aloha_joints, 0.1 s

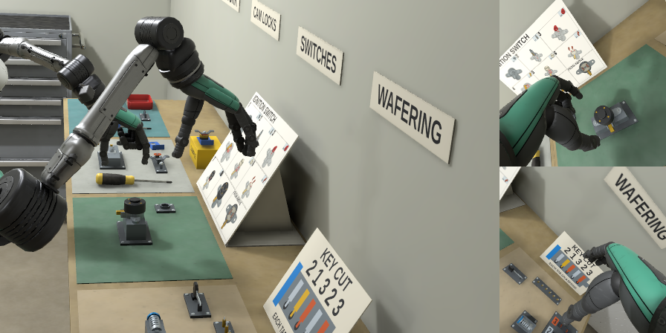R joints 150 76 -89 89 -87 102 -166, 456 -434 360, 0 0 -100, 100 0 0, 96, tips 15 -12 123, 21 106 124, 4 106 125, -13 107 122, -28 104 102. L joints 147 47 -110 123 88 -65 66, 474 70 181, 1 -4 -100, -97 23 -2, 49, tips 15 -3 124, 15 -90 125, 6 -43 74, -10 -40 66, -21 -39 60. Torso joints 176. Base. Camera -86 -1634 762, 43 85 -31, 90 -44 7
[2.557, 0.814, -1.928, 2.147, 1.539, -1.140, 1.151, 0.51, 0.015, -0.003, 0.124, 0.015, -0.090, 0.125, 0.006, -0.043, 0.074, -0.010, -0.040, 0.066, -0.021, -0.039, 0.060, 2.614, 1.321, -1.545, 1.558, -1.527, 1.775, -2.900, 1.00, 0.015, -0.012, 0.123, 0.021, 0.106, 0.124, 0.004, 0.106, 0.125, -0.013, 0.107, 0.122, -0.028, 0.104, 0.102, 0.176, 0.000, 0.000, 0.000]

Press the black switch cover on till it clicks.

done
